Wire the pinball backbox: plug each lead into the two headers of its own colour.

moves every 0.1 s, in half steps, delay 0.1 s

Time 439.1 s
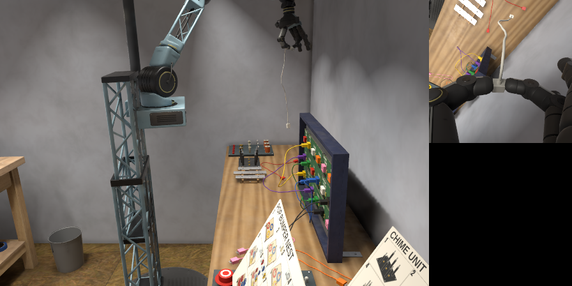C516 R603513723506599491586500552014t500478657i530595676m500516660r470595676e491440688

hold
hold
hold
hold
hold
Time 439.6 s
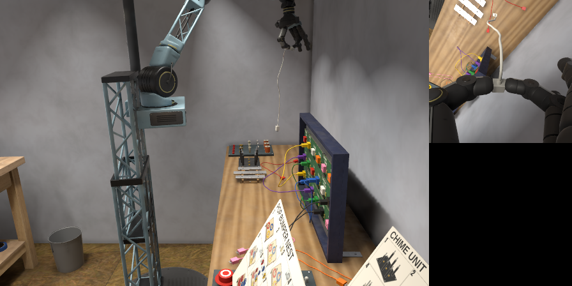C516 R603513723506599491586500552014t500478657i530595676m500516660r470595676e491440688

hold
hold
hold
hold
hold
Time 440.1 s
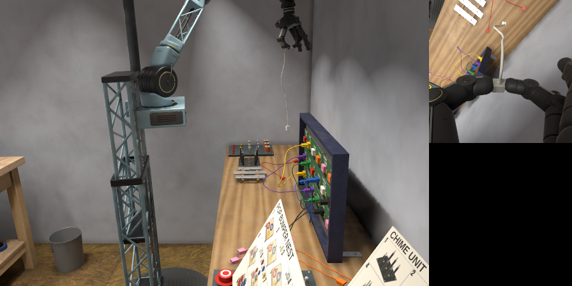C516 R603513723506599491586500552014t500478657i530595676m500516660r470595676e491440688

hold
hold
hold
hold
hold
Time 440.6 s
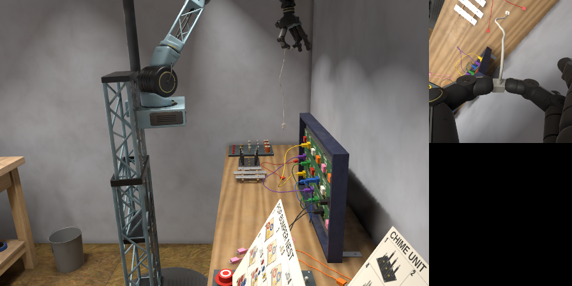C516 R603513723506599491586500552014t500478657i530595676m500516660r470595676e491440688

hold
hold
hold
hold
hold
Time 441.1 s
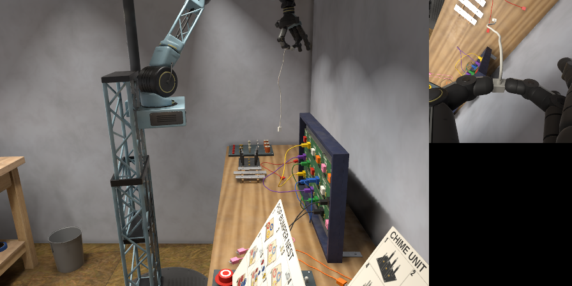C516 R603513723506599491586500552014t500478657i530595676m500516660r470595676e491440688

hold
hold
hold
hold
hold
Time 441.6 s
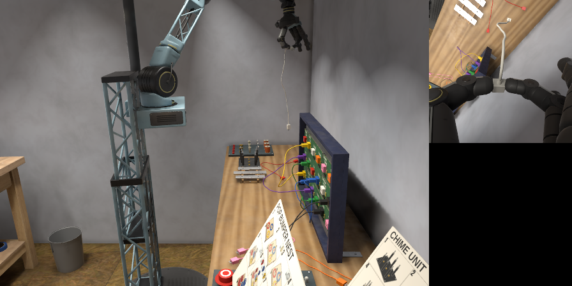C516 R603513723506599491586500552014t500478657i530595676m500516660r470595676e491440688

hold
hold
hold
hold
hold
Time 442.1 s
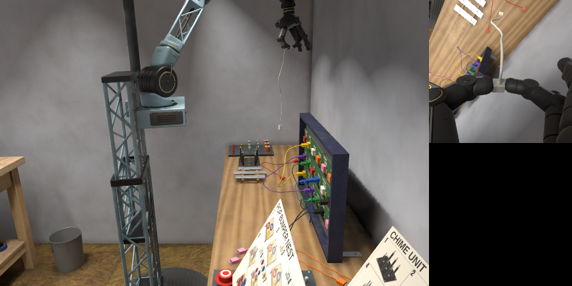C516 R603513723506599491586500552014t500478657i530595676m500516660r470595676e491440688

hold
hold
hold
hold
hold
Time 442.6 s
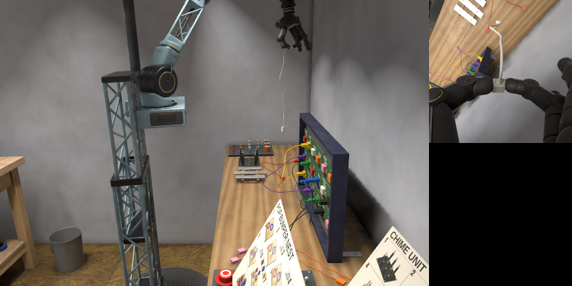C516 R603513723506599491586500552014t500478657i530595676m500516660r470595676e491440688

hold
hold
hold
hold
hold
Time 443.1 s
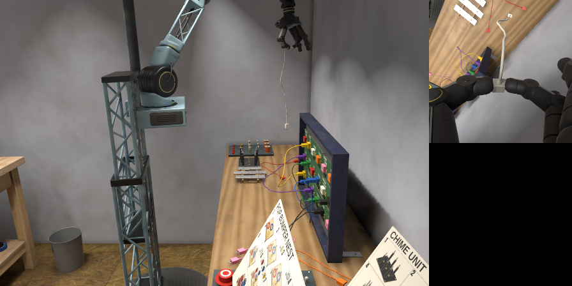C516 R603513723506599491586500552014t500478657i530595676m500516660r470595676e491440688

hold
hold
hold
hold
hold
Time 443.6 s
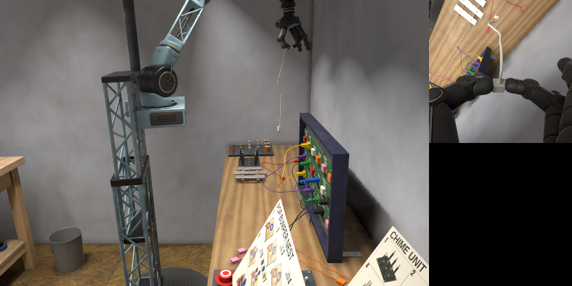C516 R603513723506599491586500552014t500478657i530595676m500516660r470595676e491440688

hold
hold
hold
hold
hold
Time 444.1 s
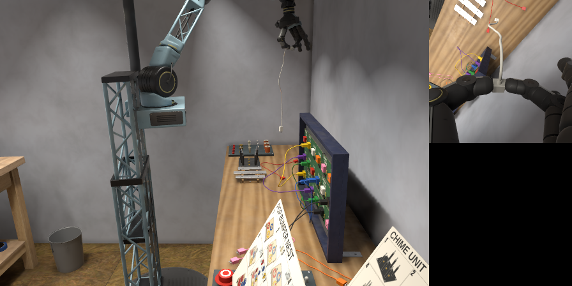C516 R603513723506599491586500552014t500478657i530595676m500516660r470595676e491440688

hold
hold
hold
hold
hold
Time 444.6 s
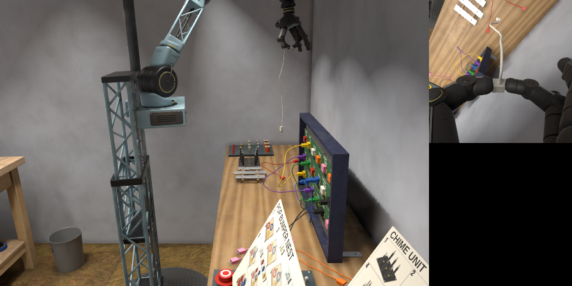C516 R603513723506599491586500552014t500478657i530595676m500516660r470595676e491440688

hold
hold
hold
hold
hold
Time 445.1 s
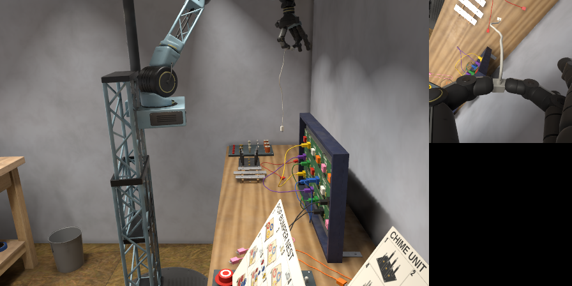C516 R603513723506599491586500552014t500478657i530595676m500516660r470595676e491440688

hold
hold
hold
hold
hold
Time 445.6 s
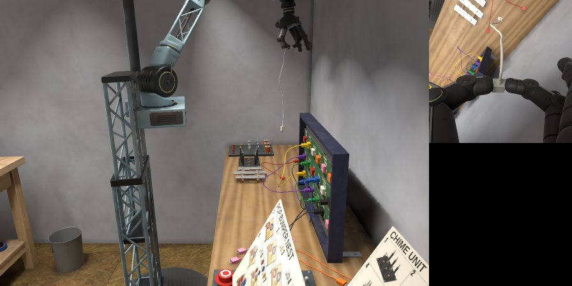C516 R603513723506599491586500552014t500478657i530595676m500516660r470595676e491440688

hold
hold
hold
hold
hold
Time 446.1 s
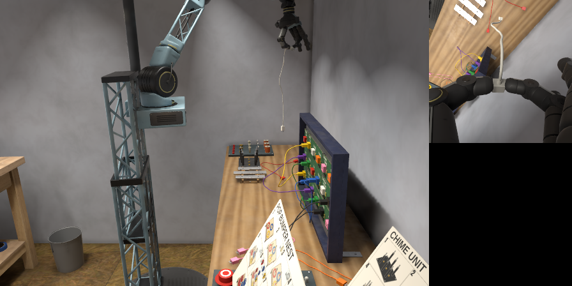C516 R603513723506599491586500552014t500478657i530595676m500516660r470595676e491440688

hold
hold
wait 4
Ri500503499r500505498
Ri500510495r500510495
Ri500510495r500510495
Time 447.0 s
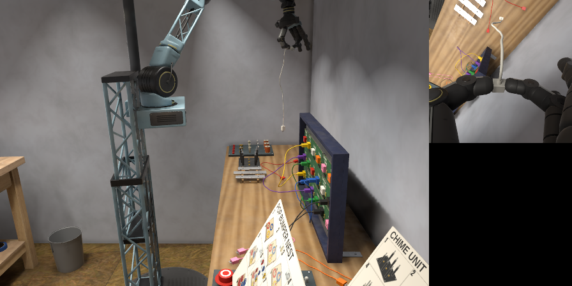C516 R603513723506599491586500552014t500478657i530596675m500516660r470598675e491440688

Ri500510495r500510494
Ri500510494r500510494
Ri500510494r500510494
Ri500509494r500509493
Ri500509493r500509493
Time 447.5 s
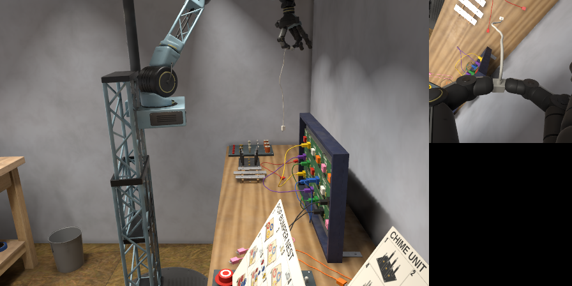C516 R603513723506599491586500552014t500478657i530612667m500516660r470614666e491440688

Ri500509493r500507494
hold
hold
R496502495509498505500
R487506486515496509500
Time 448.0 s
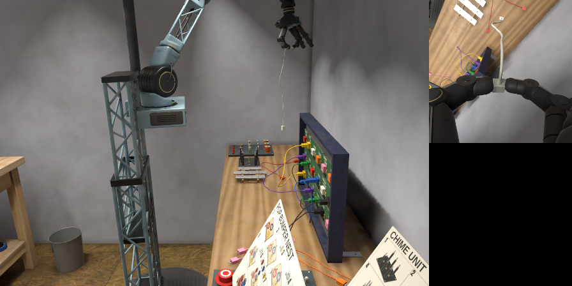C516 R603513723506599491586500552014t500478657i530622659m500516660r470622659e491440688

R473514466512492508500e479476470
R454520448506488504500
R438526435503484501500
R429528424500482500500
R425532419500480500500
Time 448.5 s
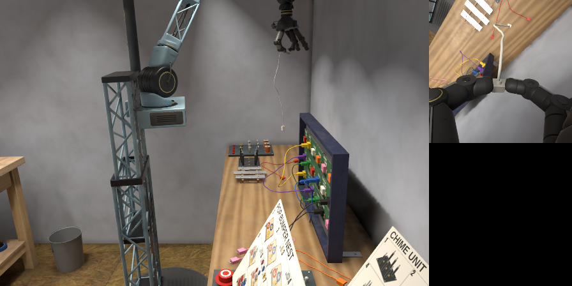C516 R593518712502600498580499560014t500478657i530622659m500516660r470622659e480430677

R425532419500480500500
R425532419500480500500
R425532419500480500500
R426532418500480500500
R428532417498480501500
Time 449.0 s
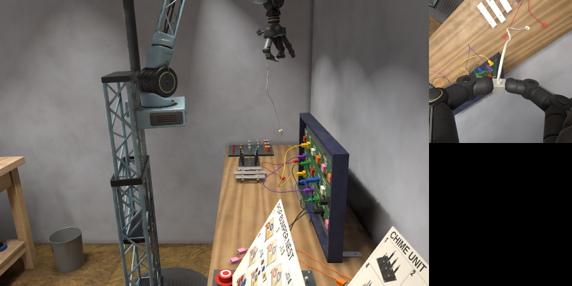C516 R573527692503600500568498573014t500478657i530622659m500516660r470622659e464420659

R437530412498480501500
R445528406500480500500
R457524399500482500500
R466520393500482500500
R474518392500480500500
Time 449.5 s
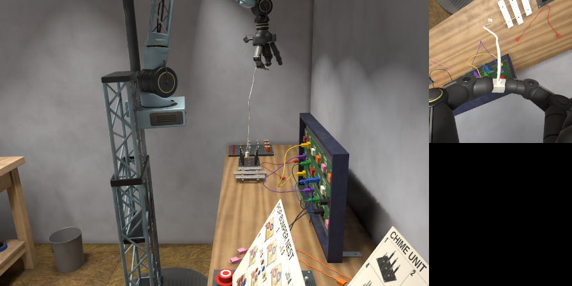C516 R559534668504600500554497584014t500478657i530622659m500516660r470622659e452416644

R476518391498480501500
R478520390498480501500
R477520388500480500500
R477520388500480500500
R478520390500482500500
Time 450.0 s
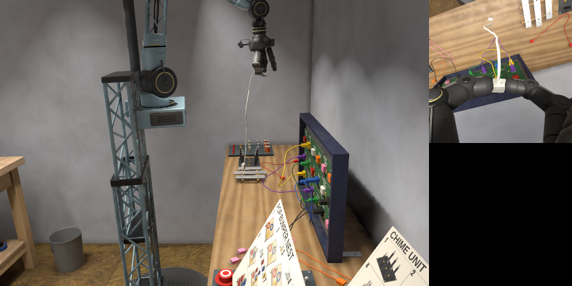C516 R552539640504600502538497593014t500478657i530622659m500516660r470622659e447415636

R479524394498482501500
R477526395498480501500
R479528394498480501500
R479528394500480500500
R479530394500480500500
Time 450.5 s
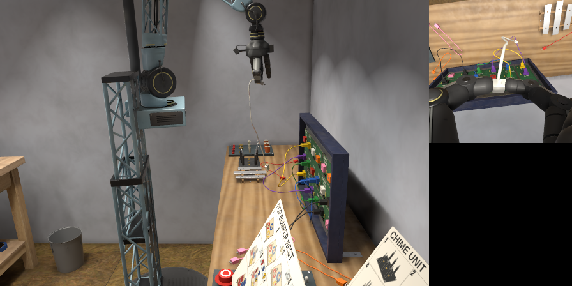C516 R546545613504600503521496598014t500478657i530622659m500516660r470622659e448415634

R477530395500482500500
R478530396498482501500e543506510
R476530402498484501500e548508510
R474528413497488499500e543508504
R468526420497492499500
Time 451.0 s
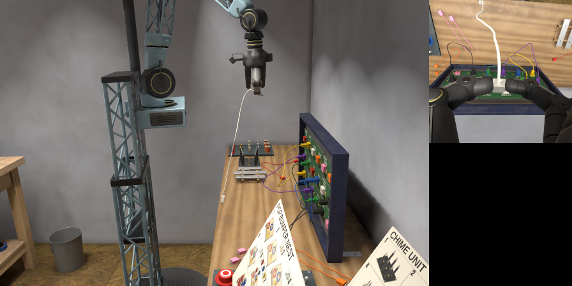C516 R540553587503600504505495600014t500478657i530622659m500516660r470622659e459417636

R468526429
R467528438
R470532445
R474538454
R482552468
